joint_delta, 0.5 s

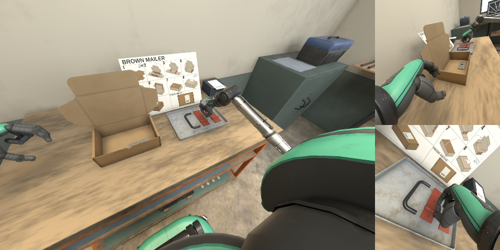R joints 14 46 -1 105 40 -70 13, 525 -377 51, 0 -1 -100, 100 -2 0, 0, tips 18 43 103, 19 55 105, 6 44 68, -10 41 61, -22 40 55. L joints 46 56 -32 79 121 -72 -45, 529 256 142, -15 -53 -84, -62 71 -34, 48, tips 15 -15 124, 24 -78 125, 6 -78 125, -9 -40 66, -21 -39 59. Torso joints 233. Base. Head -28 40. Camera 134 -40 504, 59 -35 -73, -46 -89 6

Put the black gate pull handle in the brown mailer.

R540519480569589445429501t499500503i500498503m500500506r500499506l501499505 L500500500501499501501499t500500500i500499500m500500500r500500500l500500500 B500500500 E501500
